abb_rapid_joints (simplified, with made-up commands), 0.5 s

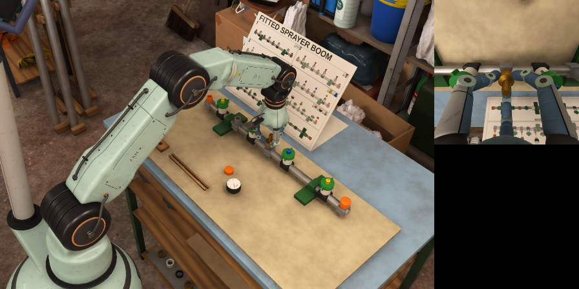R joints 0 40 72 0 60 -60, 596 -2 82, 0 0 -100, 50 86 0, 23, tips 0 -20 146, 17 9 146, -17 10 146. Torso joints 280. Base. Camera -195 -682 1104, 46 54 -71, 76 -65 0
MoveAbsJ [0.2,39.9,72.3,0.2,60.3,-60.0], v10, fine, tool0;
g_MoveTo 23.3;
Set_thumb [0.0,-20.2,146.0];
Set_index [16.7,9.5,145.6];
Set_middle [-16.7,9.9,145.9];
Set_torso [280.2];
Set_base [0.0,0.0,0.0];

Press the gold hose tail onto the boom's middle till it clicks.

MoveAbsJ [0.2,40.3,72.5,0.1,59.6,-60.0], v20, fine, tool0;
g_MoveTo 7.4;
Set_thumb [0.0,5.9,130.9];
Set_index [-13.3,-9.5,123.6];
Set_middle [13.1,-9.2,122.8];
